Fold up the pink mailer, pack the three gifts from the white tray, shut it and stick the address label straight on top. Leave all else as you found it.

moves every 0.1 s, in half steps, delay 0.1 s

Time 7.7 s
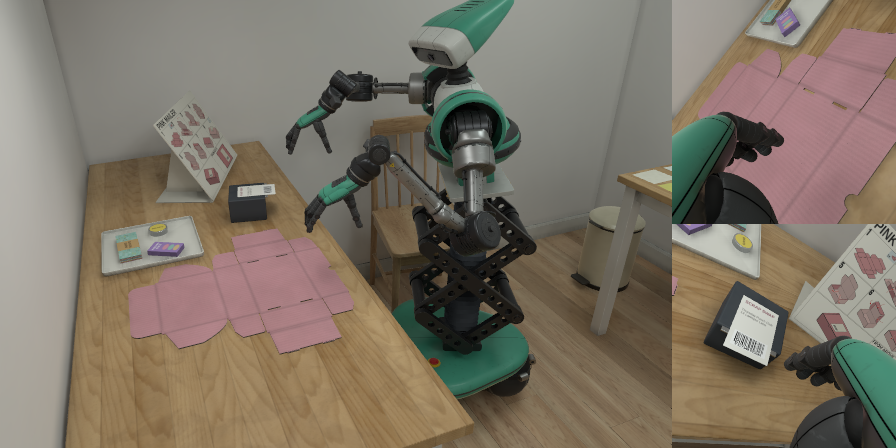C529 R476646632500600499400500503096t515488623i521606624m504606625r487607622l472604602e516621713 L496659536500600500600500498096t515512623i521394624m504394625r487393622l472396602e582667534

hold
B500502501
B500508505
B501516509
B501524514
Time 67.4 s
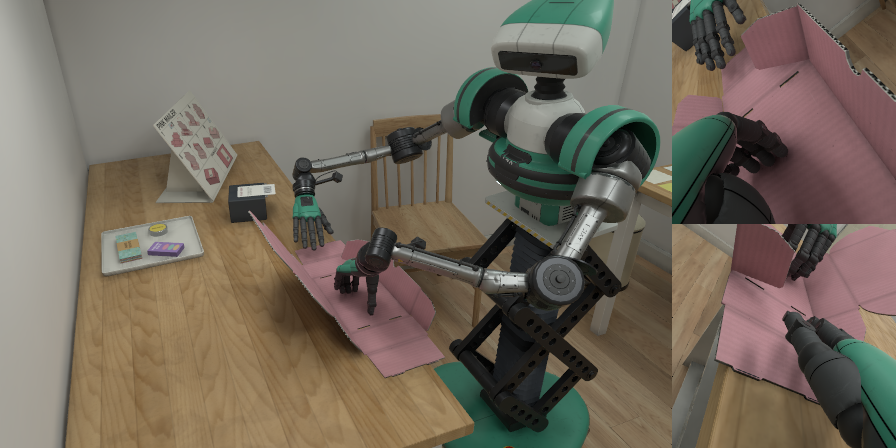C529 R477695574503596473511473404030t555604574i527643597m505654602r482645597l460624585e547648636 L511690500498600499543500410077t515500624i521407626m504407625r487407622l472407608e600653459

R420516440494516500500 Lt504490501
R447510417499510502500 Li501501500
R485506422
R523500457502498501500 Lt504489501i501501499m499506501
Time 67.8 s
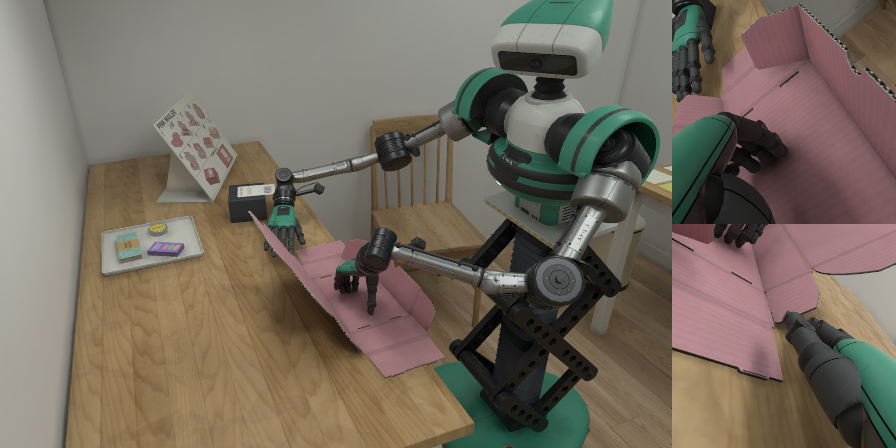C529 R462698563501595468500468405030t555604574i527643597m505654602r482645597l460624584e537645618 L511690500498600499543500410077t515500624i521407626m504407625r487407622l472407608e599653459

R552500494502492501500e536530559
R565496510500488500500i500501499e539524569
R566494508500482500500 Li499499501
R564490504501478498500 Li499499501
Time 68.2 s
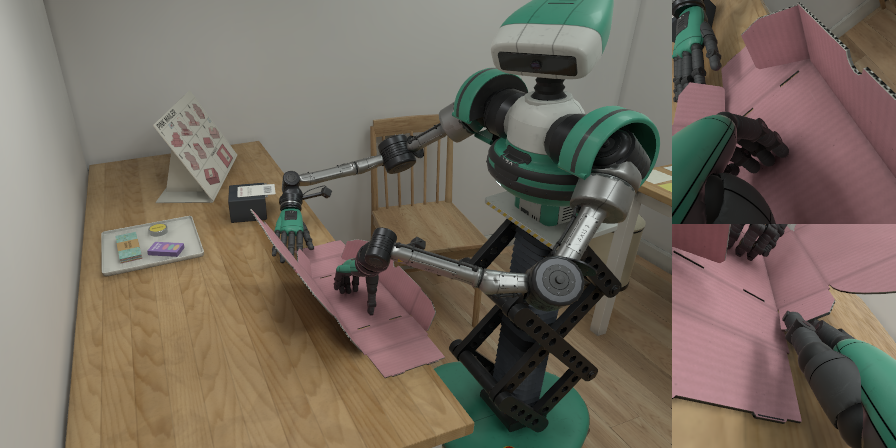C529 R470698559501595469504469405030t555604574i526644597m505654602r482645597l460624584e542649625 L511690500498600499543500410076t515499625i522408625m504407625r487407622l472407608e599653459

R564490499507474501500 Lt503489500
R560486490514472502500i502500499
R552486478522474502500
R542486462527476505500i501501498
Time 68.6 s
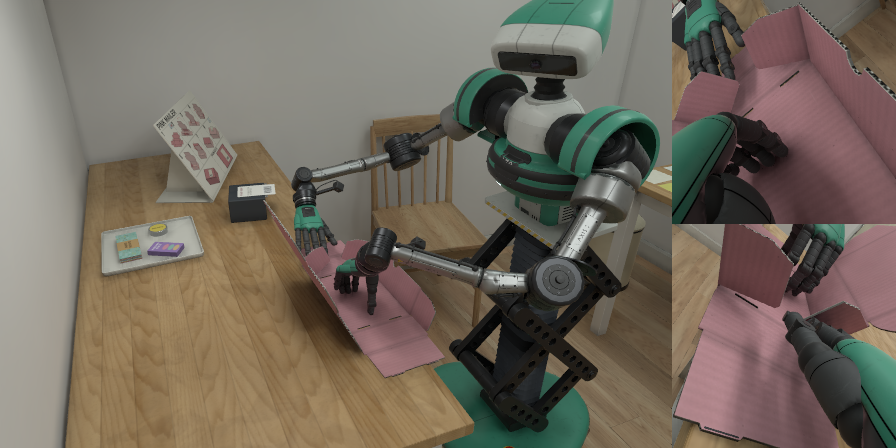C529 R483695559504597475520474405030t555604574i526644597m504654602r482645597l460624584e546650632 L511690500498600499543500410076t516498624i521407626m504407625r487407622l472407608e599653459

R535490449530482507500i500501498
R532494440529488509500i500502497 Lt502491501m500506501
R525498448523494506500 Li500501499
R514500470t499501500i501502497
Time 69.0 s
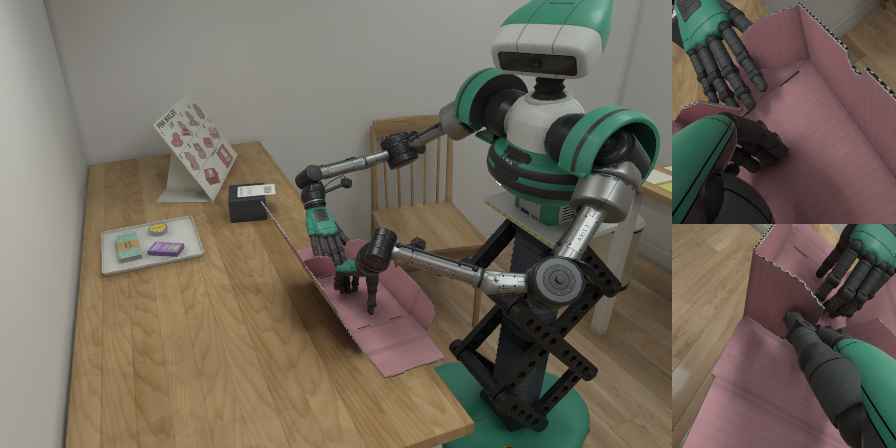C529 R491693551502600494532494406029t555604574i525642599m505654602r482645597l460624584e543648629 L511690500498600499544500410075t516498624i521407626m504407625r487407622l472407608e599653459

Rt499501500i503501498
R500506500502500501500i504501498 Lt501491501
Rt500500499 Li500499501
Ri505501498 Lt501492501
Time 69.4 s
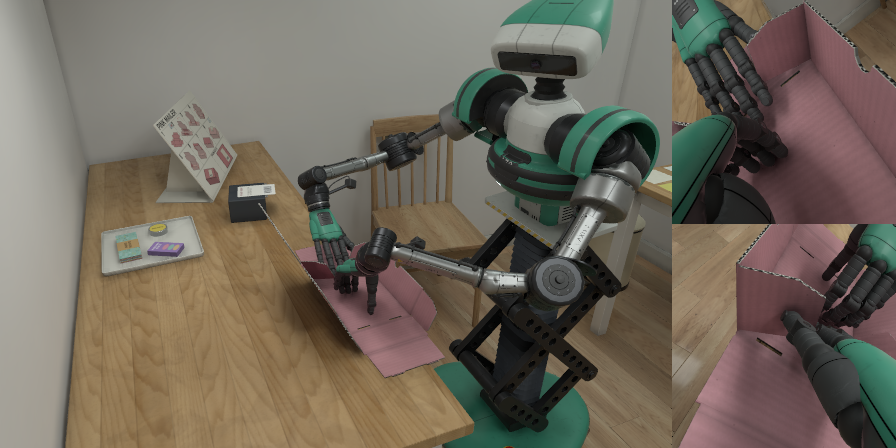C529 R493692548501600499533499406030t557603575i524643598m505654602r482645598l460624584e542648626 L511690500498600499544500410075t516498624i521408625m504408625r487407622l472407608e599653459

Rt498501499i505500498
Rt498501500i505500497
R493508530496502499500i505500497 Lt500492500m499505500
R479508571487508497500t497501500i504498499
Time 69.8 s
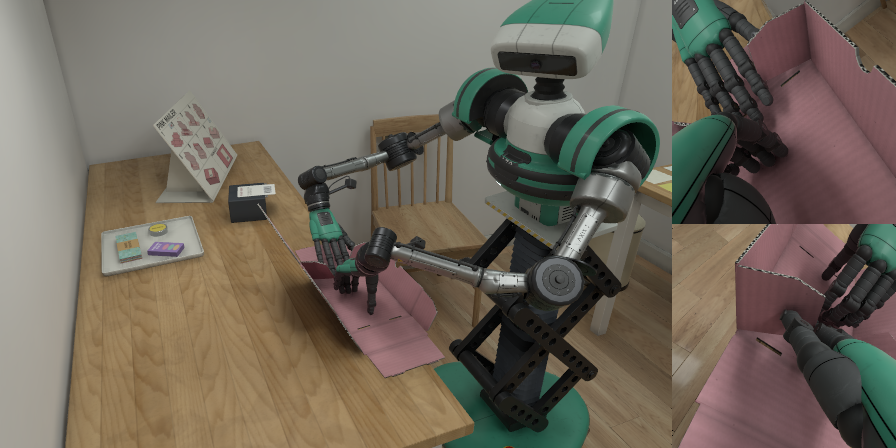C529 R493692548501600499533499406031t557603574i526644596m505654602r482645597l460624584e542648626 L511690500498600499544500410075t516498625i521407626m504408625r487407622l472407608e599653459

R476506603480516493500t499500500i503502496
R487506609477522494500i502500500 Lt500494501m500504501r500499500l500498499
R503504602477526496500t501500500i499502500e559486594 L512512502
R518506591478530498500i497501501e569478595 L525496505m500504501r500501500l500499500
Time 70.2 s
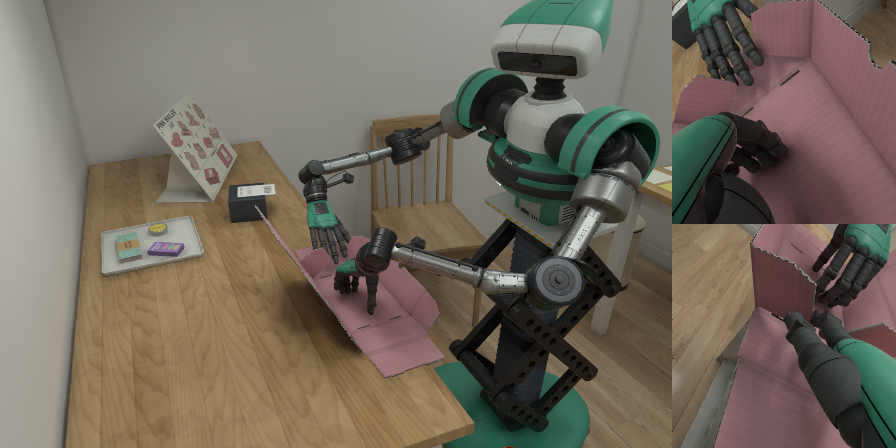C529 R491693564503599487524486404030t555604574i530645593m505654602r482645597l460624584e549648639 L511690500498600499544500410075t516498624i521407626m503408625r487407622l472407608e599653459

R542508574481530497500i497499503e578468594 L542490512504502498500i500501499r500501500
R568512559486528498500i498498503e581448594 L554492517t501499500
R579514546488526498500t501500500e573434585 L556496521506502500500t500505499m501497500
R573514535490522499500 L542498515503502500500t500506499i500499500m501496499
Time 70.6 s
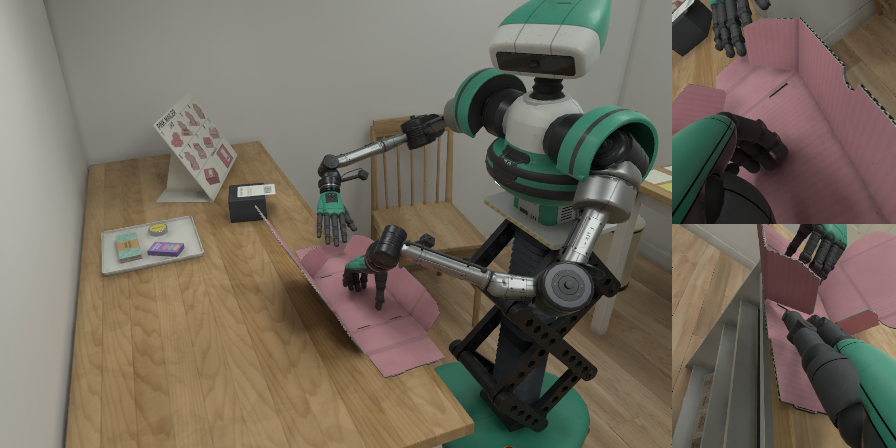C529 R498695579500596474504474404030t556604574i527644596m505654602r482645597l460624584e564641658 L518689502499600501543501410067t515492625i521408625m503412626r487407622l472406607e605655456

R563514527493518499500 L526500509501504498500
R560516522493516499500e554464535 L519502505
R564516523493516499500t498501500e582502524 L522502505500504500500t500501500
R571516528493518499500e606526516 L526502506500504500500t500501500
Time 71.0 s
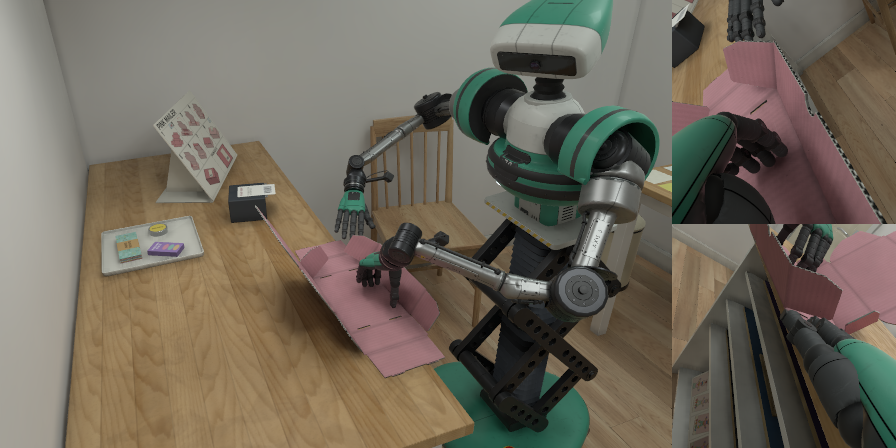C529 R511697585496595468490468406030t557603574i527644596m505654602r482645597l460624584e575629669 L525689505499600502542502409075t515498624i521407625m504408625r487407622l472406607e610656454

R566512530493518499500e604522509 L525498508500504500500
R540510521496512499500t501500500e560510503 L515500504
Re520502501 L494500498
R497502500501500498500 L462500483501498498500
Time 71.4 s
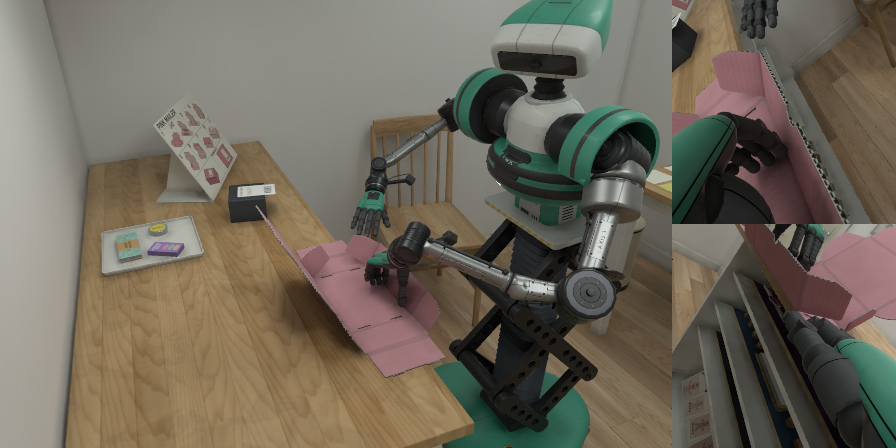C529 R523700591492593464480463409030t556604574i527644596m505654602r482645597l460624584e594633672 L530689506499600502539502408076t515499624i521407625m504408625r487407622l472406607e613656453

Rt499500500 L434496473500494500500
L423494467500492500500
Rt499500500 L432494472500494500500
Rt498501500 L460496482500496500500
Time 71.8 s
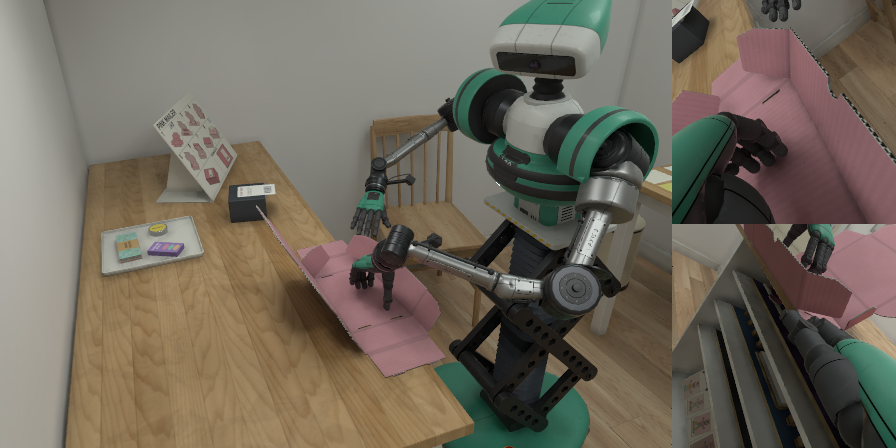C529 R522700591492593465480464409030t557603574i527644596m505654602r482645597l460624584e593633672 L519689502500600502542502409076t515499624i521407625m504408625r487407622l472406607e605655456

L485498493
L498500499
Rt501499500
Rt501500500
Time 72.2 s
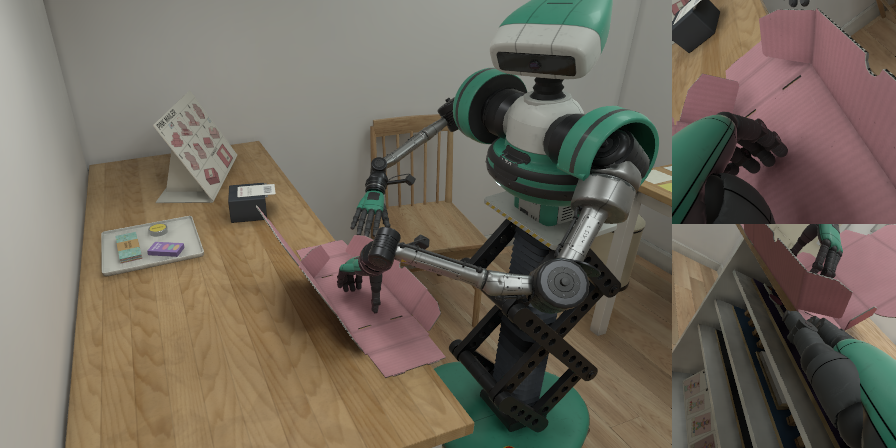C529 R523700591492593465480464409029t555604574i527644596m505654602r482645597l460624584e593633672 L513688499500600502544502410076t515499624i521407625m504408625r487407622l472406607e601653457

hold
hold
R503498500t499500500
hold
